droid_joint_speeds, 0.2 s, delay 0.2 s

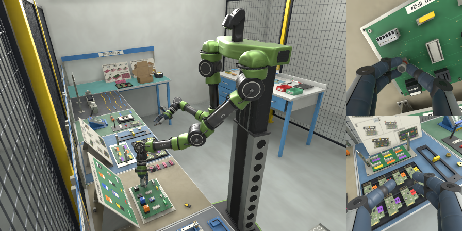R joints 55 -14 119 64 -95 39, 439 -429 1073, 80 -18 -57, -23 -97 0, 30, tips 0 -24 145, 12 23 146, -12 23 146. L joints -24 36 43 -36 -84 -80, 625 35 909, -3 -6 -100, 34 94 -7, 5, tips 0 11 145, 12 -12 146, -12 -11 146. Torso joints 780. Base. Camera 701 1094 1866, -23 -87 -43, -96 28 -5

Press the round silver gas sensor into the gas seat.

[-0.02, 0.01, -0.01, -0.01, 0.02, 0.01, 0.76, 0.000, 0.000, 0.000, 0.000, 0.000, 0.000, 0.000, 0.000, 0.000, 0.00, 0.08, -0.26, -0.01, 0.14, 0.10, 1.00, 0.000, 0.000, 0.000, 0.000, 0.000, 0.000, 0.000, 0.000, 0.000, -0.001, 0.000, 0.000, 0.00]
